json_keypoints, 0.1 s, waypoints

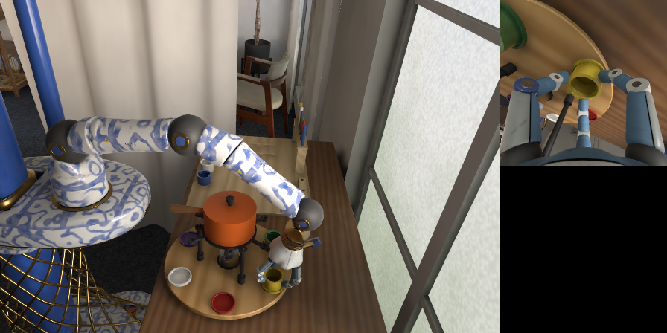R 612 -123 57, -22 12 -97, -1 -99 -12, 51, tips 0 -33 146, 29 17 146, -30 17 146. Base. Camera 549 -806 840, -2 84 -54, 100 6 5
{"arm": {"points": [638.1, -137.2, 173.4, 612.1, -87.7, 61.5, 611.3, -158.1, 53.0], "thumb": [0.0, -33.0, 145.9], "index": [28.9, 16.5, 146.0], "middle": [-29.7, 16.9, 146.0]}, "base": [0.0, 0.0, 0.000]}

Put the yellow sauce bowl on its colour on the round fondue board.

{"arm": {"points": [637.7, -137.0, 172.2, 611.6, -83.3, 60.8, 610.7, -162.0, 51.3], "thumb": [0.0, -37.6, 146.0], "index": [32.5, 18.5, 146.1], "middle": [-32.6, 18.2, 146.1]}, "base": [0.1, -0.7, 0.000]}
